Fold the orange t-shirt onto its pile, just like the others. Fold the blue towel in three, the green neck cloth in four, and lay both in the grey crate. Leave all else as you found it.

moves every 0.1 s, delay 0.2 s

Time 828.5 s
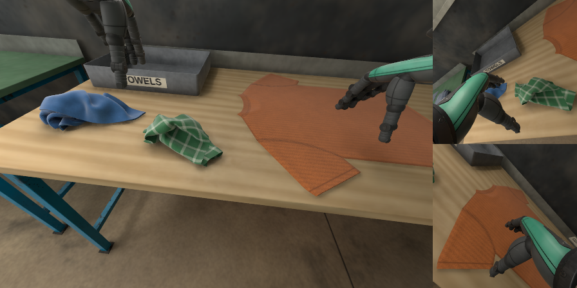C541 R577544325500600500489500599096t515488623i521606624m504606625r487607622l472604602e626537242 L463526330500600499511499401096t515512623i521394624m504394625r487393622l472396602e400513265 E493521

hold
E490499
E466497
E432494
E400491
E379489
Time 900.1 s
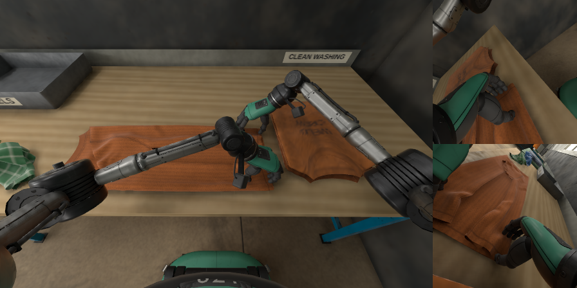C552 R534616358500600500400500501049t515514625i521578625m504579625r488579622l472581609e586570284 L534618309501600500400501500050t515486624i521421625m504421625r488421621l472419609e430578286 E500545

Rt499500500m499502501 L499504500i501499500
Lt501499500
Ri500503500
Rm500502501 Lm499500501
Rt500500501 Li500499500
Ri500503500
Rt500502500i500499500m500500501r500498500l500498500 Lt501498500i500501500m500502500r500502500l500502500
Rt500505500i500495500m500495500r500495500l500495500 Lt500495500i500505500m500505500r500505500l500506500
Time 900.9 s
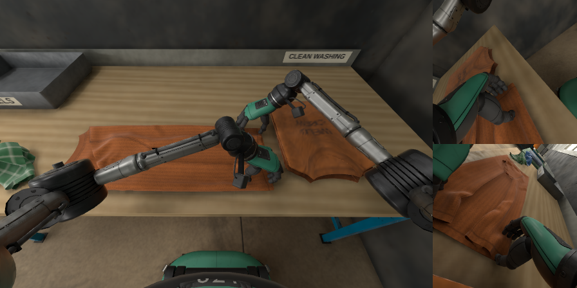C552 R533616358500600500400500501049t515514624i521579625m504579625r488579622l472581609e586570284 L533618309501600500400501500050t515486624i521421625m504421625r488421621l472419609e430578286 E500545

Rr500495500l500495500 L499503500
Rt500505500i500495500m500495500r500494500l500495500 Lt500495500i500505500m500505500r500505500l500506500
Rt500505500i500495500m500495500r500494500l500495500 Lt501495500i500505500m500505500r500505500l500506500
Rt500505500i500495500m500495500r500494500l500495500 L500504500m500505500r500505500l500506500
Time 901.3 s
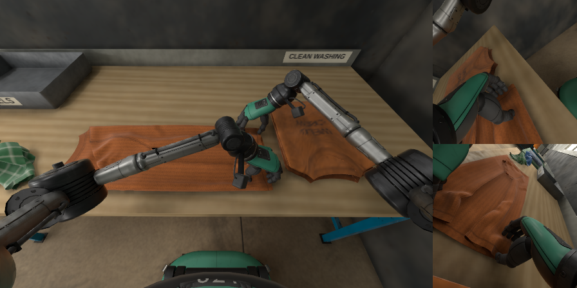C552 R533616358500600500400500501043t515518625i521575625m504575625r488575622l472576609e586570284 L533618308501600500400501500044t514484625i521425625m504425625r488425622l472424609e430578286 E500545

Rt500505500i500495500m500495500r500494500l500495500 Lt500495500i500504500m500505500r500505500l501505500
Rt500505500i500495500m500495500r500494500l500495500 Lt500495500i500504500m500505500r500505500l501505500
Rt500506500i500494500m500495500r500494500l501495500 Lt500494500i500504500m500505500r500505500l500505500
Rt500506500i500494500m500495500r500494500l501495500 Lt501494499i500504500m500505500r500505500l500505500
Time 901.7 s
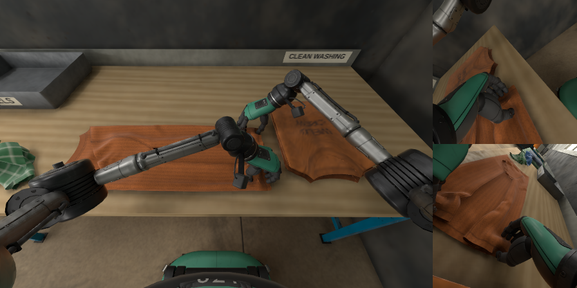C552 R533616358500600500400500501033t515522625i521570626m504570625r488566622l472569609e586570284 L534618308501600500400501500035t514480625i521430625m504431625r488432622l473432609e430578286 E500545

Rt500507499i500494499m500495500r500494500l500495500 Lt501493499i500504500m500505500r500505500l500505500
Rt500507499i500493499m500495500r500494500l500495500 Lt501494500i500504500m500505500r500505500l500505500
Rt500506500i500494500m500495500r500494500l500495500 Lt500495500i500504500m500505500r500505500l500505500
R501505500t500505500m500495500r500494499l500495500 Lt500495500i500504500m500505500r500505500l500505500
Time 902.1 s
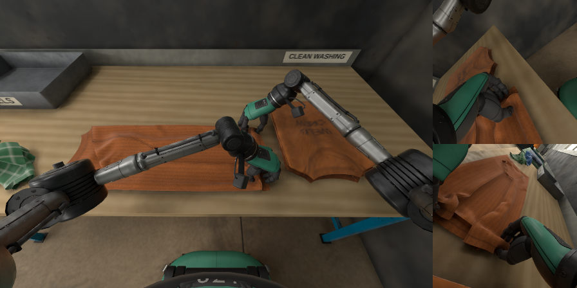C552 R533616358500600500400500501022t515527625i521564625m504565625r488559622l472563609e586570284 L534618308501600500400501500025t515475624i521434625m504436625r488438622l472438609e430578286 E500545

Rt500506500i500495500m500495500r500494499l500495500 Lt500493500i500504500m500505500r500505500l500505500
Rt500508500i500494500m500495500r500494500l500495500 L499504501i501504500m500505500r500505500l500505500
R502505500i500493500m500494500l500495500 Lt500492499i501505500m500505500r500505500l500505500
Rt500503499i500492500m500494500r500496500l500495500 Lt500494499i500505500m500506500r500506500l500505500
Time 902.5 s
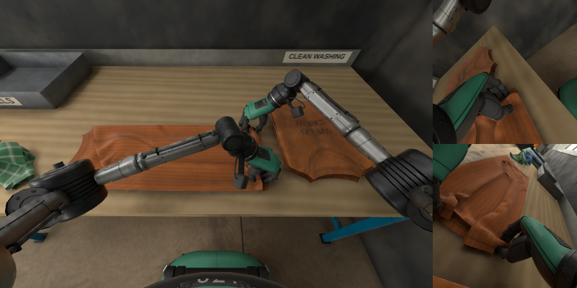C552 R533616358500600500400500501013t515530626i521559626m504559626r488551622l472556609e586570284 L534618309501600500400501500017t515472625i521438625m504441626r487445622l472445609e430578286 E500545

R502505500i500491498m500493499l500495500 Lt500497499i500505500m500506499r500506500
Ri500496499m500493499 Li500506499m500501499l501502500
Ri500498499m500493499 Li500507499r500503499
R502504500t501510498i499495499m501497499 L499504500i500507500
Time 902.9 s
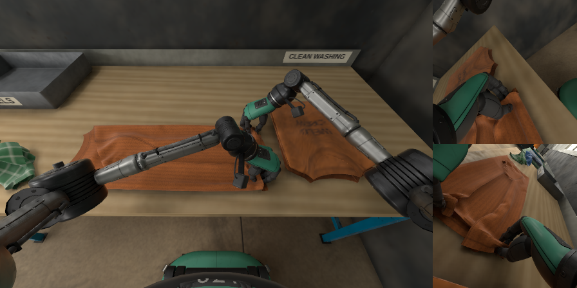C552 R533616358500600500400500501009t515530625i521553626m504554626r488547622l472550609e586570284 L534618309501600500400501500012t515471625i521443626m503445626r487451622l472450609e430578286 E500545

Rt502524492i499487495m501494496 Lt500492499i500503499m501502500r500499499l500498500
R502505500t504537484i498480491m501491494 Lt502477493i499510495m501506498
Rt505541480i497477489m501489494 Lt504464485i498517491m501510495r501500500l500499500
Lt505461481i498520490m500511495r500501500l500501500
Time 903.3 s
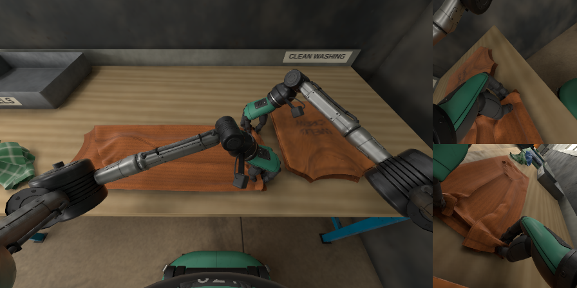C552 R533616358500600500400500501005t515533625i522552626m504553625r488547622l472549609e586570284 L534618308501600500400501500007t515467625i521446626m504446625r487451621l473449609e430578286 E500545

Ri497477489 Lt505464482
Rt504540480m500488494 Lt505464482r500502500
Lt505463481i498521490m502510495r500503500l500501500
Ri497476489m500487494 L500504500
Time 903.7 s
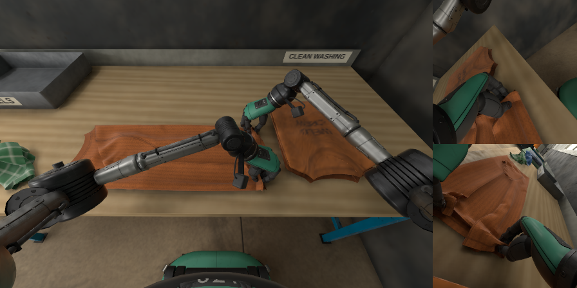C552 R533616358500600500400500501004t516534625i522553626m505553626r488547622l472549609e586570284 L533618308501600500400501500003t515465624i521447625m503447625r487451622l473450609e430578286 E500545

Rt505540480 Lm501511495
Ri497475488
Rt505542479m504488494 Li497521490m501511495r501501499
Lt504462481
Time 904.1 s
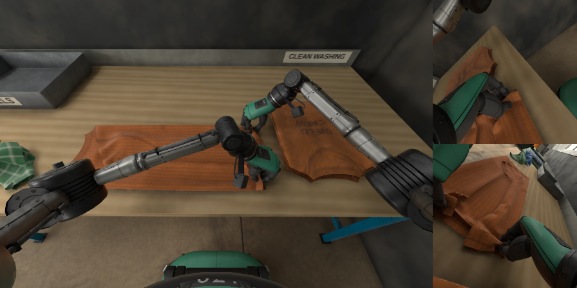C552 R533616358500600500400500501003t515534625i522552626m501552626r488547622l472549609e586570284 L533618309501600500400501500002t516465624i522447625m503448625r487452622l473451609e430578286 E500545

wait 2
Li498522490
L500504500m500511495
hold
Rm500487493 Lm500512494
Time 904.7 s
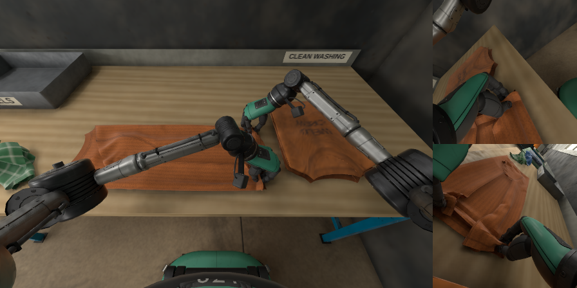C552 R533616358500600500400500501003t516534625i522552626m505552626r488547622l472549609e586570284 L533618309501600500400501500002t516465624i521447626m505448625r487452622l473451609e430578286 E500545

Lt504461480i498522489
L499503501i498523489
hold
L500504500
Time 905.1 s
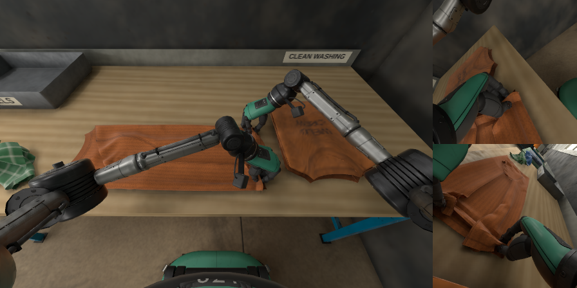C552 R533616358500600500400500501003t517534625i522552626m509552626r488547622l472549609e586570284 L533618309501600500400501500002t516465624i522447626m501449625r488452622l473451609e430578286 E500545

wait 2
R502503500 L499502500t505460480
R501495500 L499495500
R500486500m496487494 L498485500
R498476500 L496476500
R496471500 L495471500i497524489
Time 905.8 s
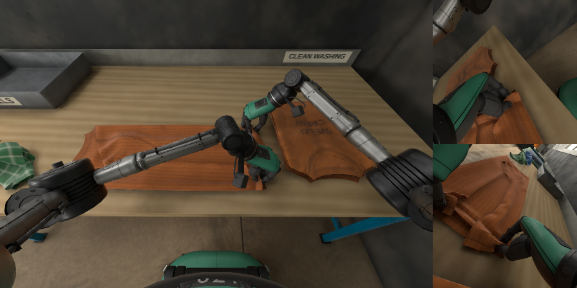C552 R533615358500600500400500501003t517534625i522552626m509552626r488547622l472549609e586570284 L533617308500600500400500500001t516464625i522447626m501449625r488452622l473451609e430578286 E500545

R493468499 L493468499
R491467500i497476488 L491466499
R488465501 L488465500m504512494
R485464501 L485465501
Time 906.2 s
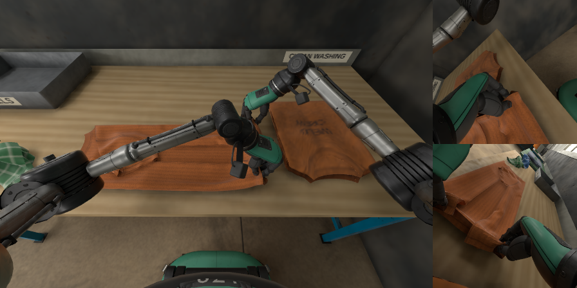C552 R532604358500600500400500501002t516534625i522552626m501551626r488547622l472549609e587567286 L531605308500600500400500500001t516464625i521447626m501449625r488452622l473451609e428574288 E500545

R481464500i497475488 L482464500m502513494
R478465500 L479465499
R476467500 L477467499
R476470500 L476469500
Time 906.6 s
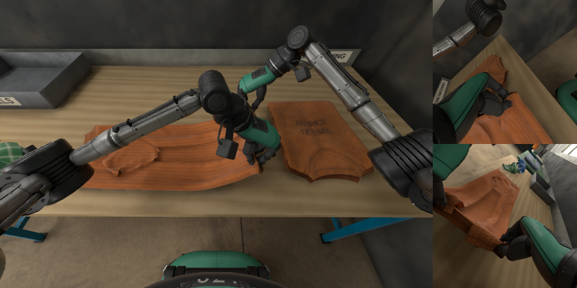C552 R525588358500600500400500501002t516534625i521552626m501551626r488547622l472549609e584562290 L524589309500600500400500500001t517464625i521447626m509448626r488452622l473451609e424569290 E500545

R475473500 L475472500
R475475500e486485510 L475475500
R476478500 L476478500
R476481500 L476481500
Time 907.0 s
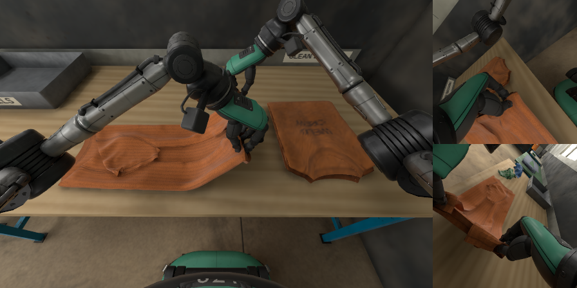C552 R515575358500600500400500500002t516534625i522551626m501551626r488547622l472549609e578556295 L514576309500600500400500500001t517464625i521447626m509448626r488452622l473451609e417563290 E500545

R478484500 L479484499
R482487500 L482487500
R490493500 L490493500
L497498500
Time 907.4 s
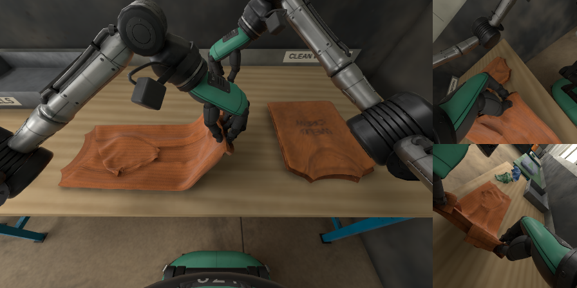C552 R504566358500600499400500500002t516534625i522551626m501551626r488547622l472549609e571550299 L504567309500600500400500500001t517464625i521447626m509448626r488452622l473451609e410560289 E500545

hold
hold
hold
hold
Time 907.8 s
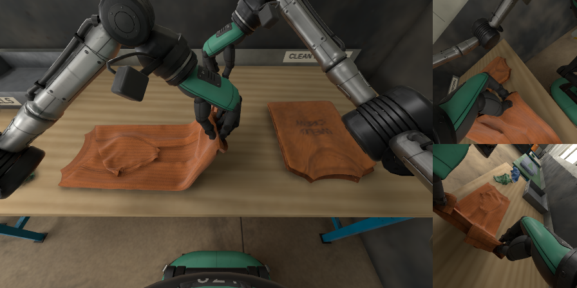C552 R502565358500600499400500500002t516534625i522551626m501551626r488547622l472549609e569549299 L501566309500600500400500500001t517464625i521447626m509448626r488452622l473451609e409559288 E500545

L500500499
R500500499 L500500498
hold
hold
hold
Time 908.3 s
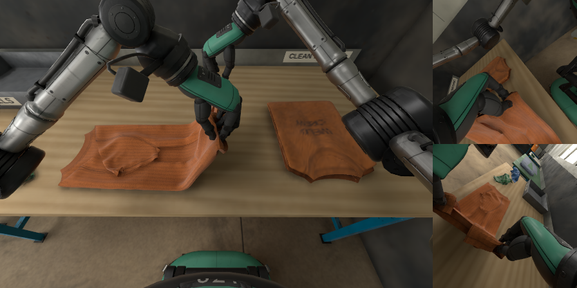C552 R502565358500600500400500500002t516534625i522551626m501551626r488547622l472549609e569549299 L501566308500600500400500500001t517464625i521447626m509448626r488452622l473451609e409559288 E500545

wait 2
B500501500
B500508500
B500517500
B500527500
B500535500
B500543500
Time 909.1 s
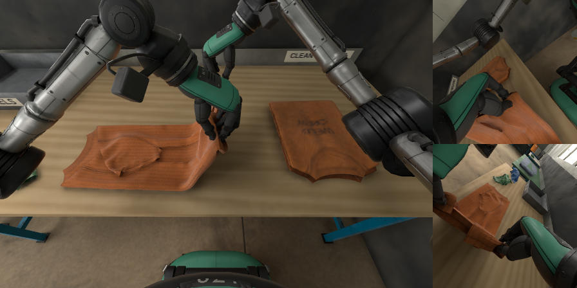C552 R502565358500600500400500500002t516534625i522551626m501551626r488547622l472549609e566550299 L501566308500600500400500500001t517464625i521447626m509448626r488452622l473451609e406559288 E500545

B500549500
B500554500
B500558500
B500560500
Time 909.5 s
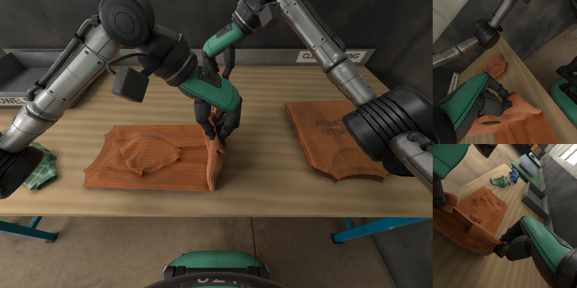C552 R502565358500600500400500500002t516533625i522551626m501551626r488547622l472549609e569550299 L501566308500600500400500500001t517464625i521447626m509448626r488452622l473451609e408559288 E500545

B500560500
B500559500
B500556500
B500551500
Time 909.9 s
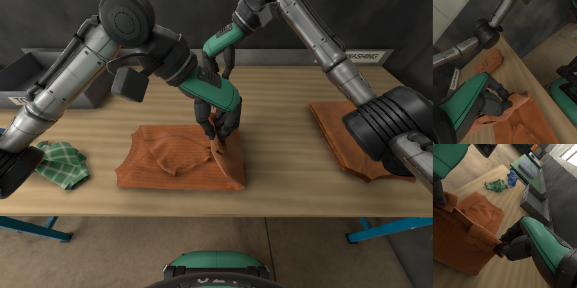C552 R502565358500600500400500500002t516533625i522551626m501551626r488547622l472549609e570550299 L501566308500600500400500500001t517464625i521447626m509448626r488452622l473451609e409559288 E500545

B500544500
B500537500
B500529500
B500520500
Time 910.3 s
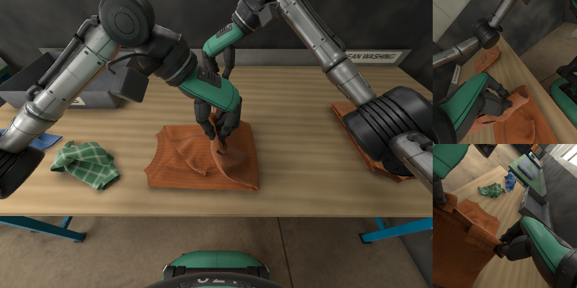C552 R502565358501600500400501500002t516533625i522551626m501551626r488547622l472549609e570550299 L501566308500600500400500500001t517464625i521447626m509448626r488452622l473451609e409559288 E500545

B500511500
hold
hold
hold
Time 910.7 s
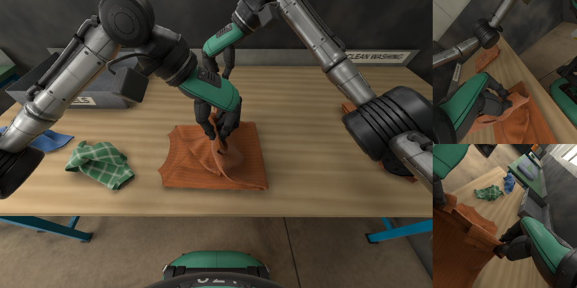C552 R502565358501600500400501500002t516533625i522551626m501551626r488547622l472549609e570550299 L501566308500600500400500500001t517464625i521447626m509448626r488452622l473451609e409559288 E500545

hold
hold
hold
R492506500 L492506500
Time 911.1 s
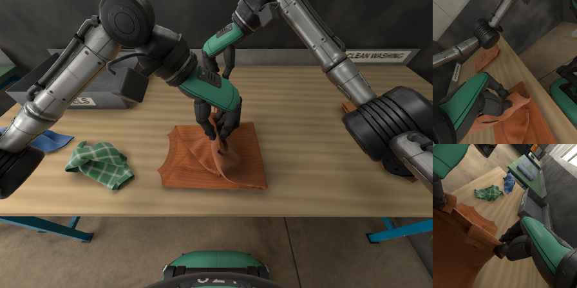C552 R502565358500600500400500500002t516533625i522551626m501551626r488547622l472549609e569550299 L501566308500600500400500500001t517464625i521447626m509448626r488452622l473451609e408559288 E500545

R483513499 L483513500
R476519499 L476518500
R473521499 L474522500
R473525499 L473526501
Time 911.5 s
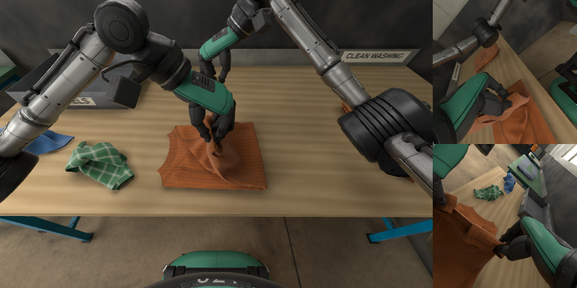C552 R498568358500600499400500500002t516533625i522551626m501551626r488547622l472549609e567551299 L497569309500600500400500500001t517464625i521447626m509448626r488452622l473451609e405560285 E500545

R474529499 L474528501
R475531499 L475531500
R477532499 L477532501
R479532499 L479532501
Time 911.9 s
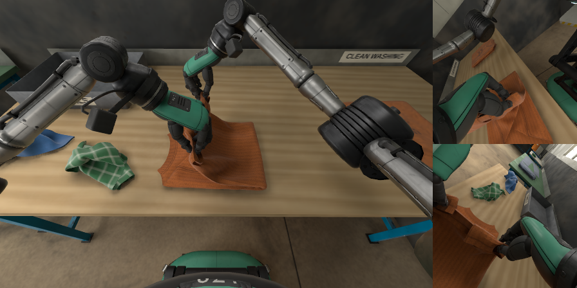C552 R487579358501600499400501501002t516533625i522551626m501551626r488547622l472549609e560554299 L486580309500600500400500500001t517464625i521447626m509448626r488452622l473451609e395563274 E500545

R482530499501500500500 L482530500
R487527499 L486527500
R490522500 L490522500
R494513500 L495513500
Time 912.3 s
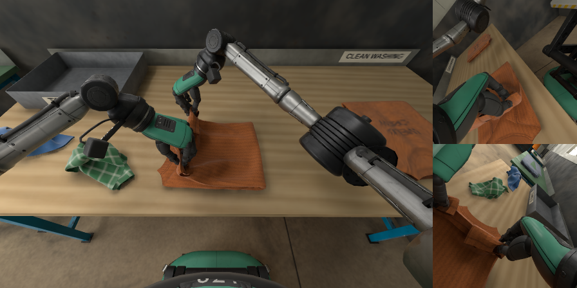C552 R477593357501600499400501501002t516533625i522551626m501551626r488547622l472549609e553559298 L477593309500600500400500500001t517464625i521447626m509448626r488452622l473451609e388565264 E500545

L498504500
hold
hold
hold
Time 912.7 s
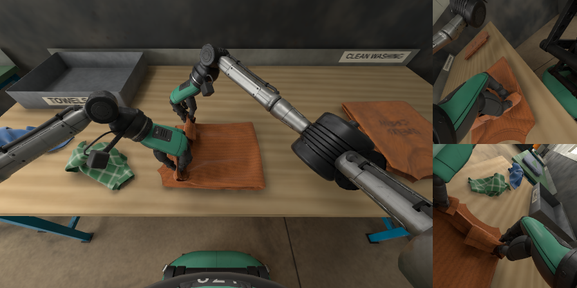C552 R474599357500600499400500501002t516533625i522551626m501551626r488547622l472549609e550560297 L474600309500600500400500500001t517464625i521447626m509448626r488452622l473451609e386565260 E500545

hold
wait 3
R499505500 L499505499
R497510501 L497510499
R496514501 L496513499
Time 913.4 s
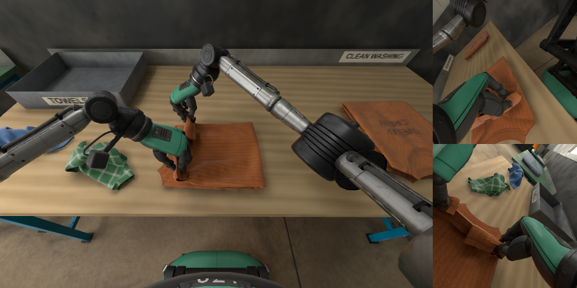C552 R474599358500600500400500501002t516533625i522551626m501551626r488547622l472549609e550561297 L474600309500600500400500500001t517464625i521447626m509448626r488452622l473451609e386565260 E500545

R495515501500499500500 L495515499
R495514501e496499499 L496514499501500501500
R497511501501500501500e499498501 L496512499
R499506501
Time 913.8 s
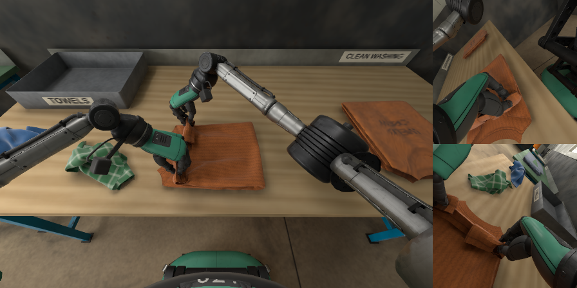C552 R473605358500600499400500500002t516533625i522551626m501551626r488547622l472549609e548561296 L473605309500600500400500500001t517464625i521447626m509448626r488452622l473451609e385565258 E500545

R500502500
L500500499
R500500500
Rt504542480r500501500 L500500500t503461480
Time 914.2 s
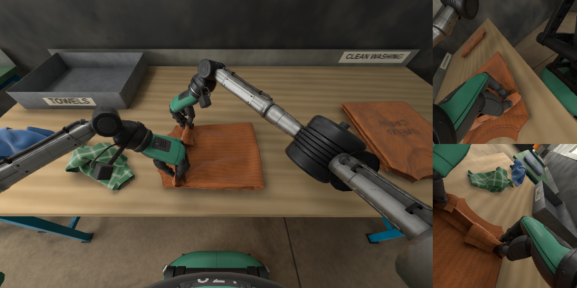C552 R472608359500600500400500500002t516534625i522551626m501551626r488547622l472549609e547561296 L472608309500600500400500500001t517464625i521447626m509448626r488452622l473451609e385566257 E500545

R500500500500500501500t502529488i498487494m503496496r499508501l499506501 L500500500500500501500t501473488i499513494m496505496r499493501l498493501
R500500500500500502500t500503497i500508499m502512499r498519502l498516502 L500500500500500503500t499498497i500493499m495489499r499483501l498484502
R501500500500500504500t499486499i500520500m501521500r499527500l499523501 L501500500500500504500t498517500i499483499m498482500r499473501l499476500
R501499500500500505500t499481500i500522499m501517500r501520499l502521499 L501499500500500505500t498521500i499481499m499479499r501481500l501482499
R500499500500500505500t500482500i500518499m501515500 L501499500500500505500t499519500i499482499m499485499r501491499
